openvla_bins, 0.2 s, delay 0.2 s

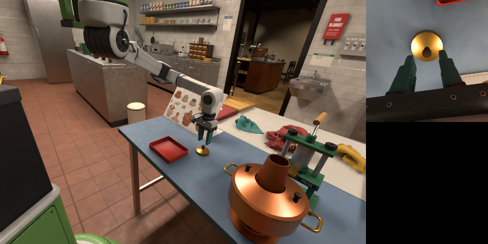R 109 92 850, -8 90 43, -67 -37 64, 40. Base. Camera 525, 8 -89 -44

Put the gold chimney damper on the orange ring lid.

127 139 133 129 129 128 110 128 128 128
